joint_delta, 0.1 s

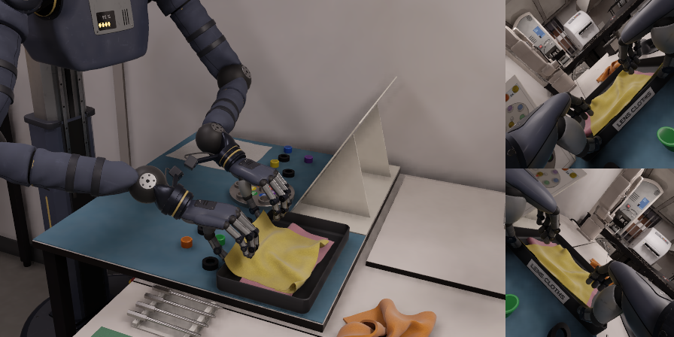R joints 23 37 -51 90 5 -22 40, 586 -149 53, 39 14 -91, 82 40 41, 43, tips 15 17 124, 21 75 126, 4 75 125, -13 76 121, -28 77 109. L joints 33 18 -75 89 -25 -64 82, 554 13 51, 41 1 -91, -91 7 -41, 41, tips 15 -19 124, 21 -75 125, 4 -75 125, -13 -76 121, -28 -77 109. Torso joints 770. Base. Camera 1140 -940 670, -50 76 -41, 83 56 2

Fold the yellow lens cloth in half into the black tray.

R504506499512507491499499t500501500i500500500m500500500r500500500l500500500 L502502503512507492491499t500500500i500500500m500500500l500500500 B500500500
